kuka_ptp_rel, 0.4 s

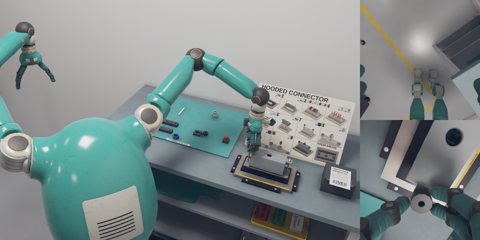R joints 149 82 75 101 61 72 -132, -74 -640 123, 1 1 -100, -93 36 0, 24, tips 0 -21 146, 12 21 147, -12 20 147. L joints 129 45 -75 64 -72 108 -40, 552 98 274, 0 0 -100, 0 -100 0, 126, tips 0 75 145, 12 -74 147, -12 -74 147. Torso joints 435. Base. Camera -999 208 1031, 73 -40 -55, -46 -89 4

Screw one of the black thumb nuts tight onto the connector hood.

R: PTP_REL {A1 3.87, A2 -0.77, A3 -1.47, A4 0.12, A5 -2.10, A6 -2.12, A7 -22.80}
R: GRIP(5.0)
R: SET_thumb({thumb_x 0.0, thumb_y 6.5, thumb_z -1.6})
R: SET_index({index_x 0.0, index_y -5.3, index_z 0.0})
R: SET_middle({middle_x 0.0, middle_y -5.4, middle_z -1.6})
L: PTP_REL {A1 0.02, A2 -0.08, A3 -0.01, A4 -0.07, A5 -0.01, A6 0.01, A7 0.00}
